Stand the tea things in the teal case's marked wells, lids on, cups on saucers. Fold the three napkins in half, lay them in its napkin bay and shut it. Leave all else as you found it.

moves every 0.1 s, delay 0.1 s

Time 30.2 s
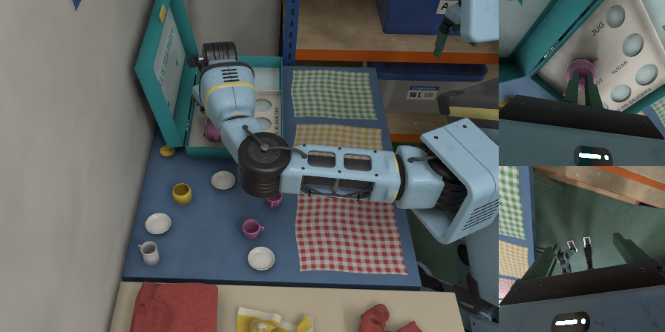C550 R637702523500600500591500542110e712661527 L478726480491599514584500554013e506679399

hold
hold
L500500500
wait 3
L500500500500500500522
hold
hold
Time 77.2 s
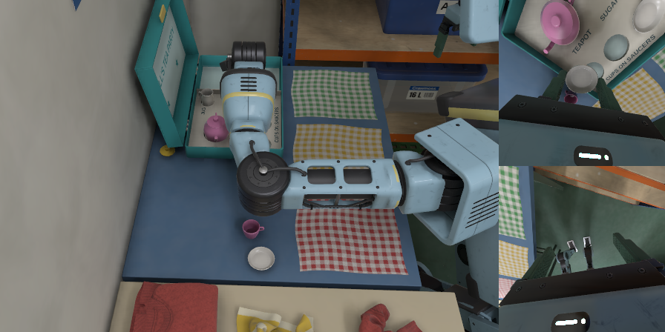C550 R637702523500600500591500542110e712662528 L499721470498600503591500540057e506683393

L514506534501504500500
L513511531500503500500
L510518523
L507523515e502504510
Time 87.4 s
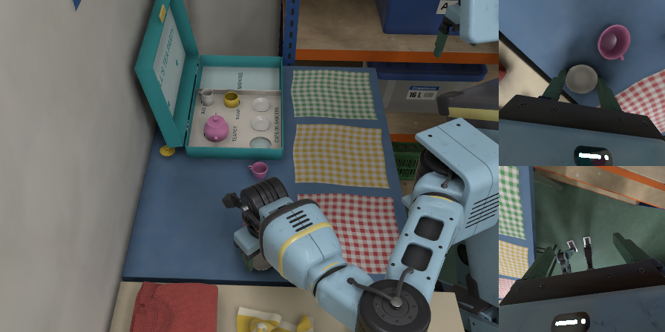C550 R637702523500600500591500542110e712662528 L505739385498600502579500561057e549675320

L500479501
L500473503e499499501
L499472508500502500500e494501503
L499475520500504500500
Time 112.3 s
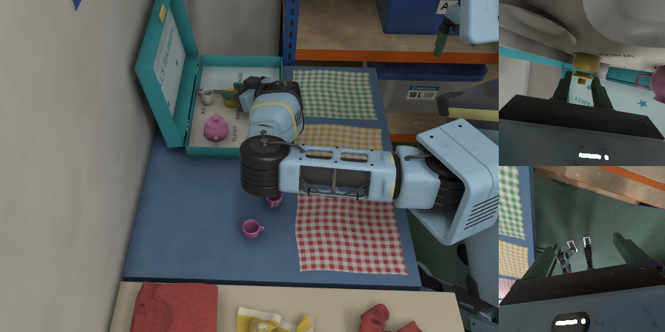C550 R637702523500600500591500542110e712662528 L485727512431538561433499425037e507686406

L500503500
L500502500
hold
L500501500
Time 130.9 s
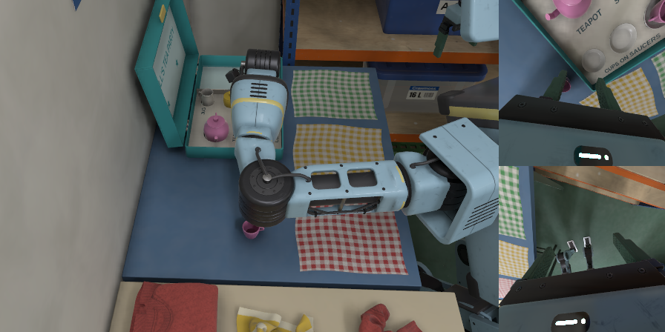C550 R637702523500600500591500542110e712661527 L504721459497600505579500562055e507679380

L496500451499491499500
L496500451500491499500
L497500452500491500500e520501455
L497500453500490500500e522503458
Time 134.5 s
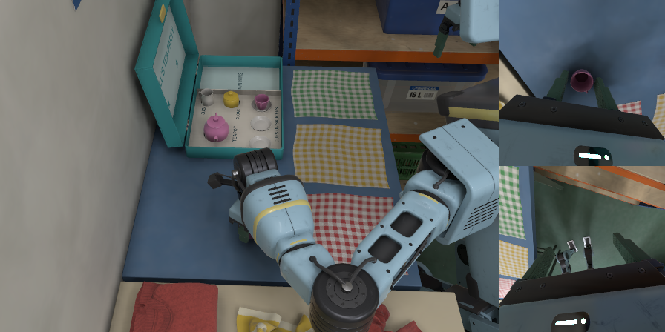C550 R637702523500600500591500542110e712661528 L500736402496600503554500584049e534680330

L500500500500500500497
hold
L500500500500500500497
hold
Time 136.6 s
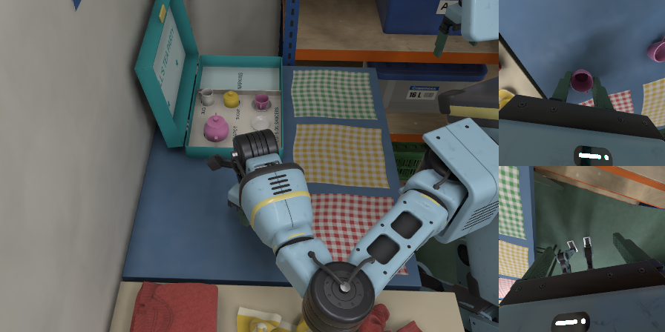C550 R637702523500600500591500542110e712661527 L500725405496600503559500581038e532681332

L503489533499513500500
L503496533500510500500
L503500534500509500500
L503500536500508500500
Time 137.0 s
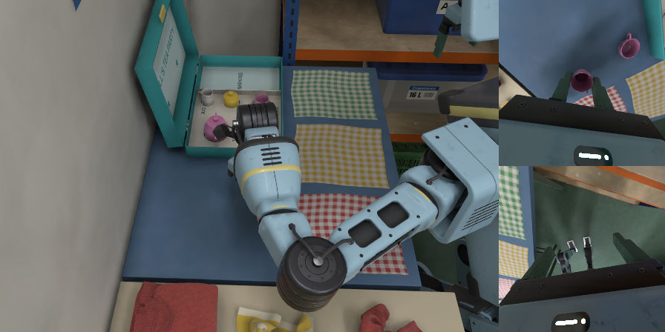C550 R637702523500600500591500542110e712661527 L501721419496600503572500570038e523679342

L503500537501508500500
L503500537501508500500
L503500538500508500500
L503500539500508501500
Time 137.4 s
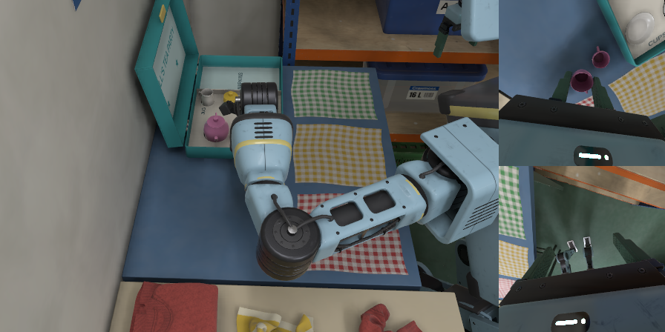C550 R637702523500600500591500542110e712661527 L503721435497600504580500560038e514678356

L503500540500508501500
L503500540500508500500
L503500539500508500500
L503500539501508500500
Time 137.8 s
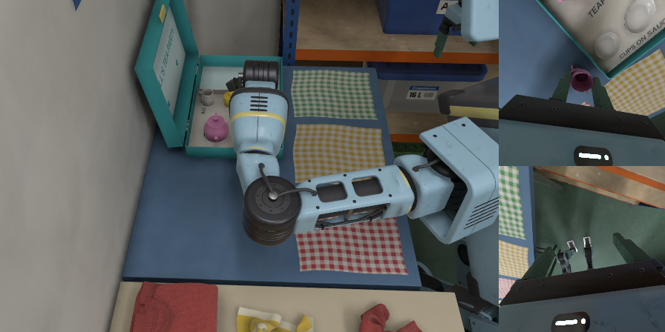C550 R637702523500600500591500542110e712661527 L504721453498600504587500550038e508679373

L503500538501508501500e494496536
L503500538500508501500e497496536
L503499537500508500500e498498536
L503501535500508500500
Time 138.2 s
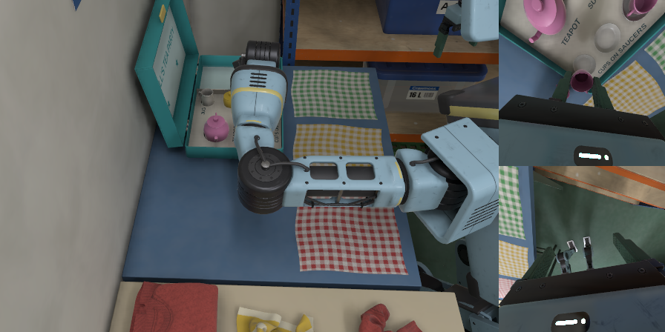C550 R637702523500600500591500542110e712661527 L506720470498600504592500539038e506678389

L502503534501507501500
L502505534501505501500
L502513526
L502519518
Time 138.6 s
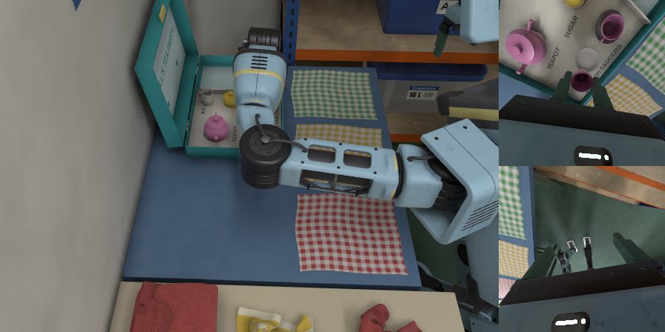C550 R637702523500600500591500542110e712661528 L507723484498600505595500530038e506678404

L500519510
L500516504
L500509501
hold
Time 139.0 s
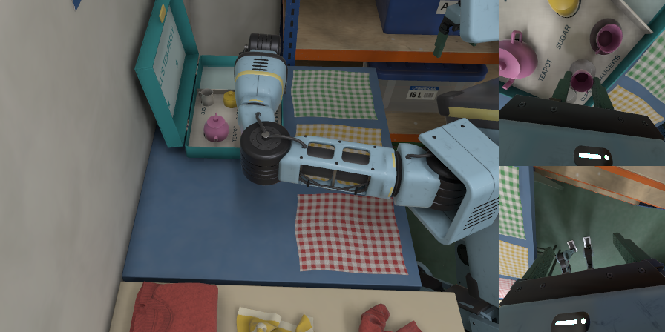C550 R637702523500600500591500542110e712661528 L507730488498600505595500531038e507681409

hold
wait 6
L500502500
L500505500
L500506500
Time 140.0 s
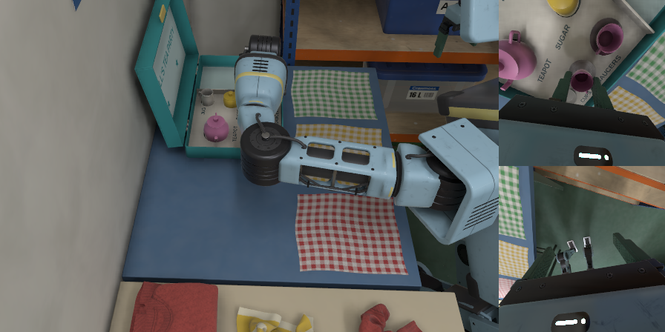C550 R637702523500600500591500542110e712661528 L507731488498600505595500531038e507681409

L500506500
L500506500
L500505500
L500505500
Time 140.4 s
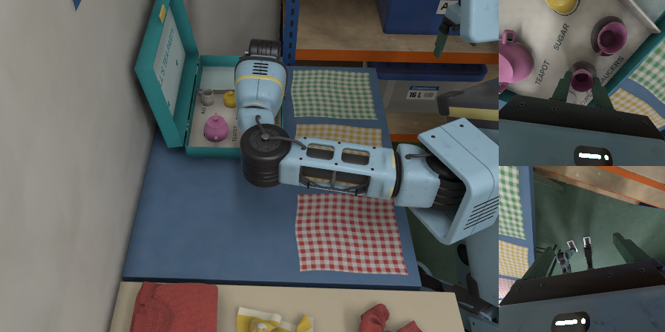C550 R637702523500600500591500542110e712661528 L507734488498600505595500531038e507682409

L500504500
L500503500
L500502500
hold
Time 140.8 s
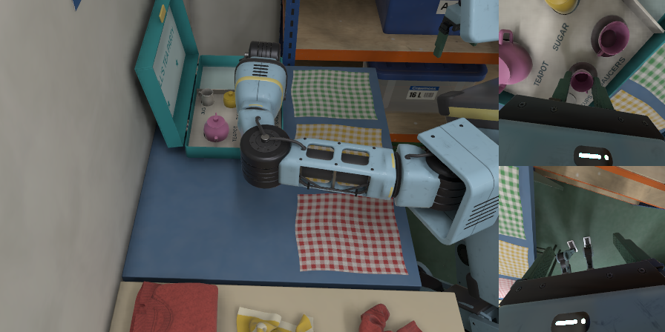C550 R637702523500600500591500542110e712661528 L507735488498600505595500531038e507683408

L500500500
hold
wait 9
L500500500500500500517
hold
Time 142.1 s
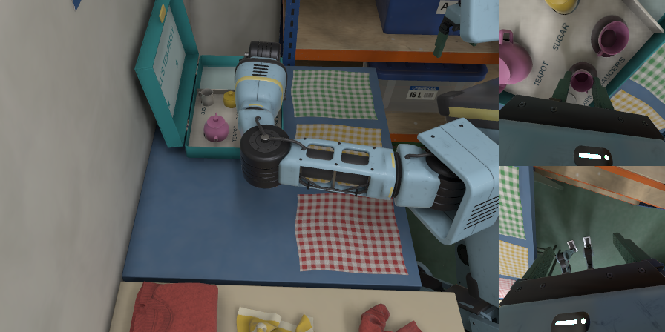C550 R637702523500600500591500542110e712661528 L507735488498600505595500531038e507683408

hold
hold
L500495500
L500482500
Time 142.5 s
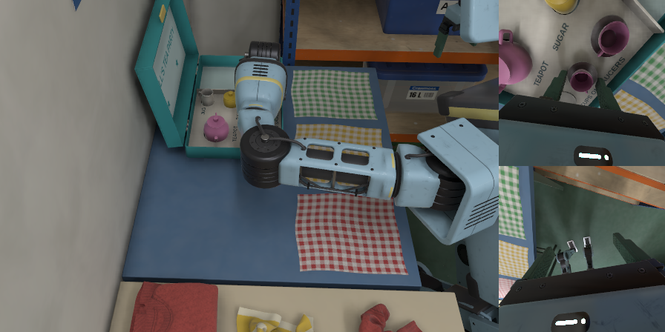C550 R637702523500600500591500542110e712661528 L507735488498600505595500531055e507683408

L500475499
L500484499
hold
L500500500
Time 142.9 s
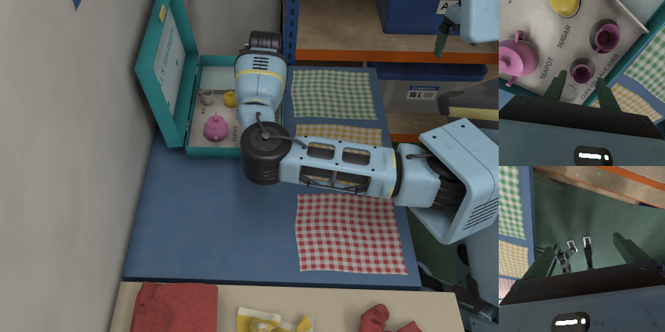C550 R637702523500600500591500542110e712661528 L507727488498600505595500531055e507681408

hold
L500498497
L500493488500497500500
L499489478500494499500
L499488468500491499500
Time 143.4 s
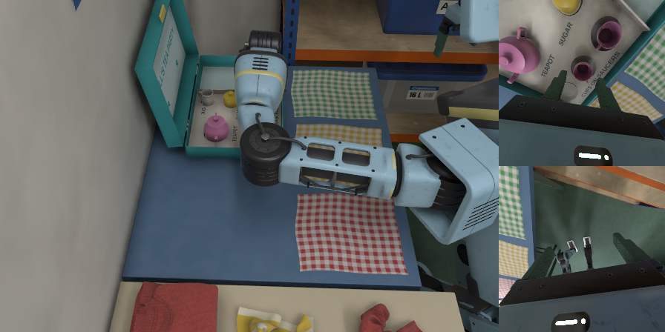C550 R637702523500600500591500542110e712661528 L507726486498600505595500532055e507680406

L499491461500489500500
L499495457500486500500
L499499456500485499500
L498500456500485499500
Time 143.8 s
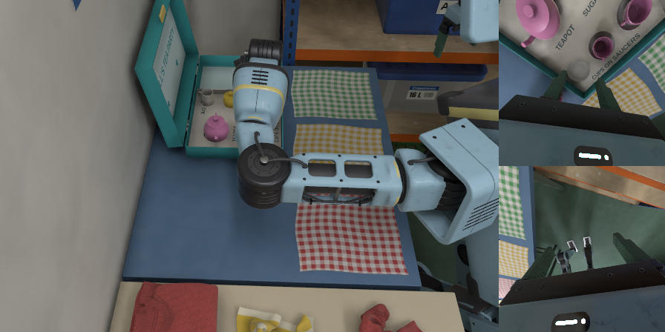C550 R637702523500600500591500542110e712661528 L506722470497600505588500547055e506680391

L499502459499487499500
L499506464499492499500
L499508471500496499500
L499509478
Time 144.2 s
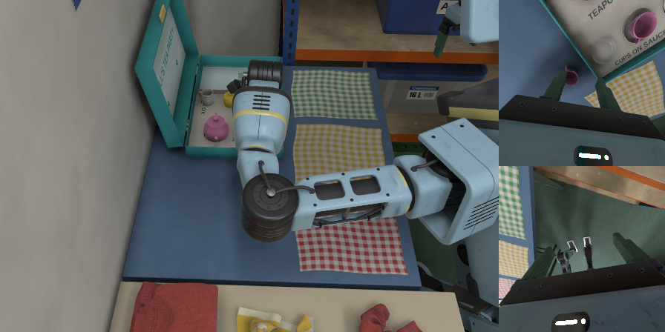C550 R637702523500600500591500542110e712661528 L506723452497600504578500563055e508680373

L500509486
L500505494
hold
L500500500
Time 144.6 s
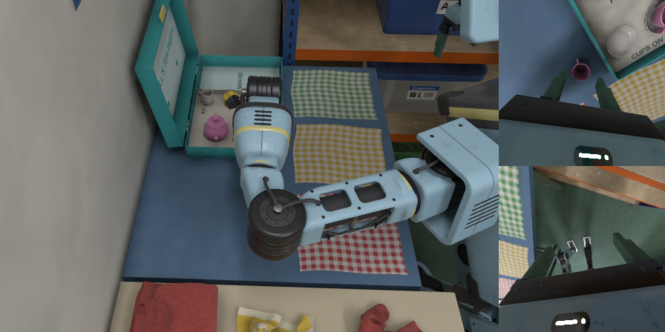C550 R637702523500600500591500542110e712661528 L505726445497600504577499564055e510680366

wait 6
L500504500
L500508500500500501500
L499512500
L499514500
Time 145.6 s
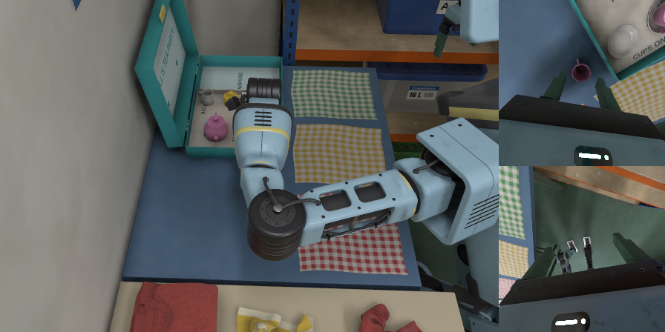C550 R637702523500600500591500542110e712661528 L505728445497600504577500564055e510680366

L500515500
L500515500
L499512500
L499507500
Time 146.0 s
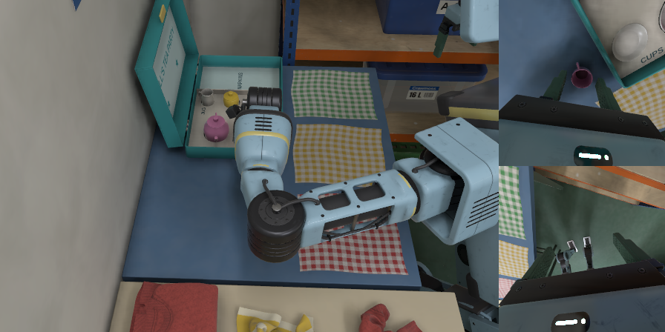C550 R637702523500600500591500542110e712661528 L505734445496600504577500564055e510681366

L500503500
hold
hold
L500500500500500500497
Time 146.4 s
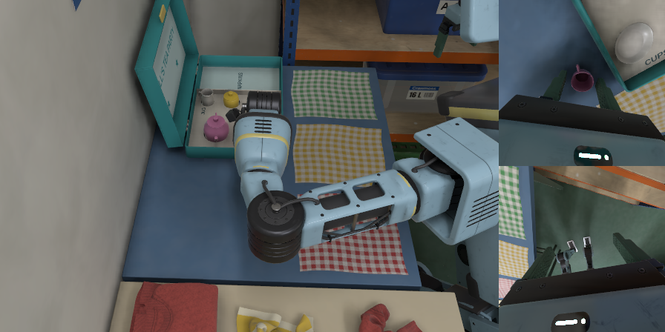C550 R637702523500600500591500542110e712661528 L505736445496600504577500564055e510681366

hold
L500500500499500500497
hold
L500500501500500500497
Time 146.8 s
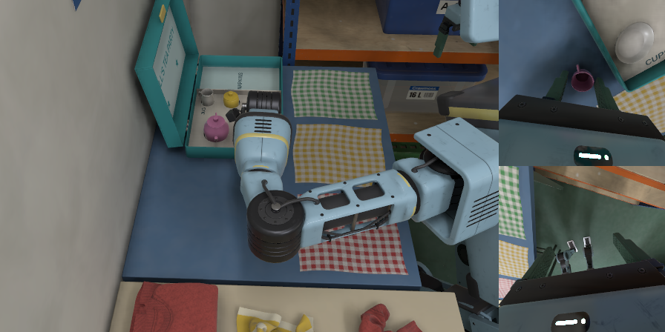C550 R637702523500600500591500542110e712661528 L505736445496600503577501564050e510681366

hold
L500500500500500500497
hold
L500500500500500500497
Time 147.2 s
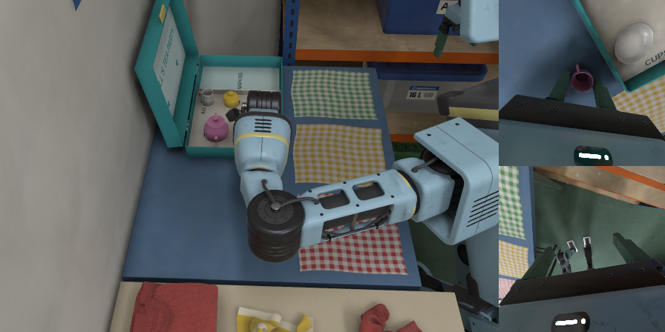C550 R637702523500600500591500542110e712661528 L505736445496600503577501564044e510681367

hold
L500500500500500500497
hold
L500500500500500500497
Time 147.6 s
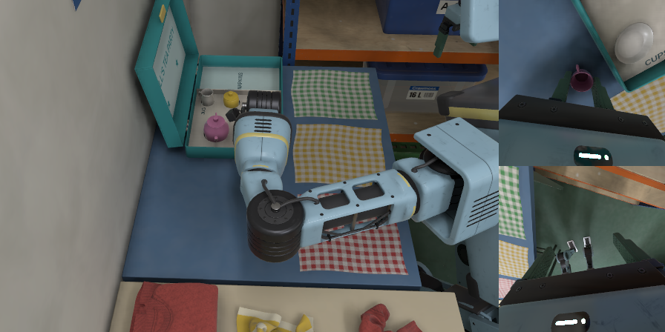C550 R637702523500600500591500542110e712661528 L505736445496600503577500564038e510681367

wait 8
L500492500
L500483501
L500477503500501500500
L500474507500502500500
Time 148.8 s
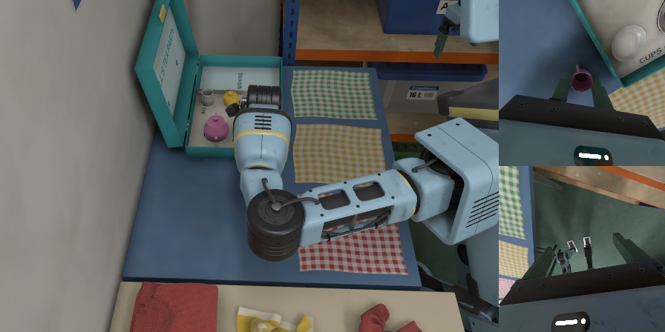C550 R637702523500600500591500542110e712661528 L505732446496600504577500564038e510681367

L500475514500505500500
L501478521500509500500
Re500500499 L501487523500512501500e494496523
L501496522500514500500
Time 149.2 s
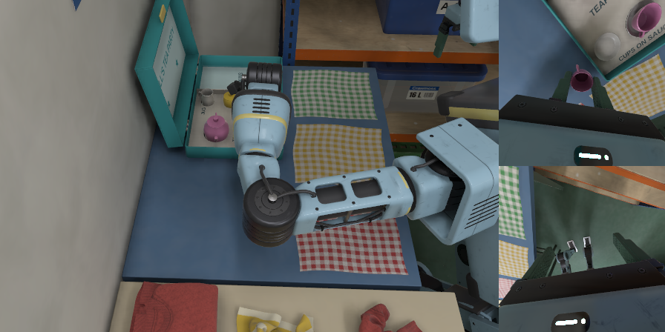C550 R637702523500600500591500542110e712661528 L505721453497600504583500555038e508680373

L501499521501515500500
L501501520501515500500
L501503522500512501500
L501507523500509501500
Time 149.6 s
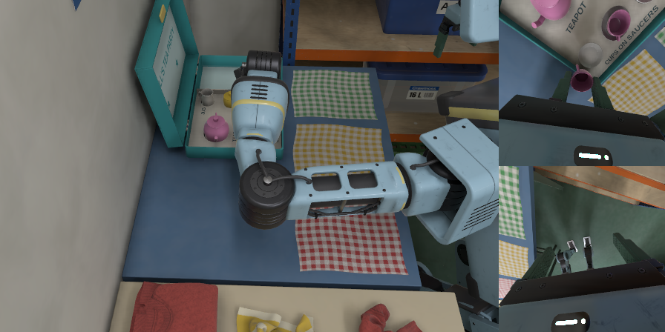C550 R637702523500600500591500542110e712661527 L506721462498600505593500536038e506679382

L501513519
L500518513
L500517507
L500513503
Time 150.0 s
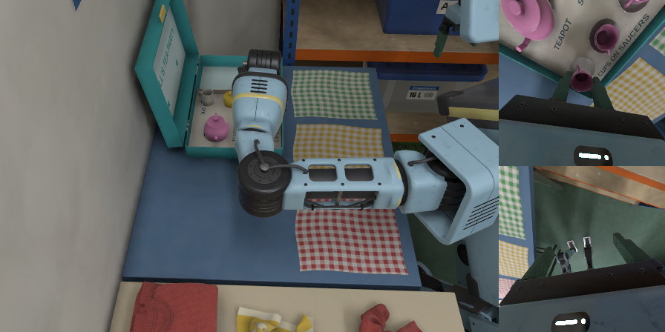C550 R637702523500600500591500542110e712661528 L506728469498600505595500531038e506681389

L500507501
hold
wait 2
L500500500
hold
